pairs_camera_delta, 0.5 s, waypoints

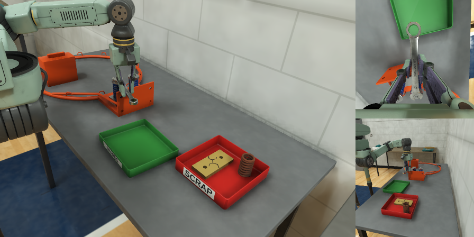R -169 -100 892, -5 84 55, -91 18 -36, 17. Base. Camera 536, 7 -84 -54

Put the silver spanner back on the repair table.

position x=-11 y=+2 z=-6 rotation rx=-0.9 ry=+3.4 rz=+3.8 grip=-17 | base forward=+0 left=+0 turn_left=+0.0
